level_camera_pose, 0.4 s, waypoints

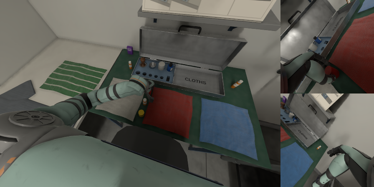R 507 219 23, 0 100 0, 29 0 96, 81, tips 13 -10 103, 18 89 104, 3 90 105. L 36 504 286, 0 100 0, -56 0 -83, 26, tips 13 -20 105, 18 -58 105, 3 -58 105. Base. Head 17 54. Camera 542, -4 88 47, 100 4 0
R627555256500600500529500596081t500500500i500500500m500500500 L509626322500600500444500417026t500500500i500500500m500500500 B500500500 E500500

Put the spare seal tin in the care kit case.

L509626322500600500444500417008t500496499i500504499m500503499 E499500
